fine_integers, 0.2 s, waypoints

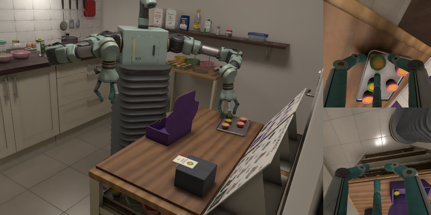R 459 -271 991, 0 0 -100, 0 100 0, 42, tips 0 -29 147, 25 14 147, -25 15 147. L 438 415 866, 8 16 -98, -9 98 15, 58, tips 0 37 147, 32 -18 147, -32 -18 147. Base. Camera 1695 -468 1454, -87 33 -37, 32 94 8
45859,-27081,99137,-11,31398,1,4152,0,-2854,14688,2501,1394,14672,-2514,1466,14661,43800,41548,86613,-1290,30432,2428,5776,0,3705,14696,3196,-1849,14696,-3184,-1818,14698,0,0,0

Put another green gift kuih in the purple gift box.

45835,-27077,99151,-12,31396,12,4154,0,-2828,14711,2465,1393,14667,-2474,1425,14656,43829,41587,85758,-1285,30403,2432,5767,0,3668,14694,3167,-1848,14689,-3169,-1795,14719,1,-32,0
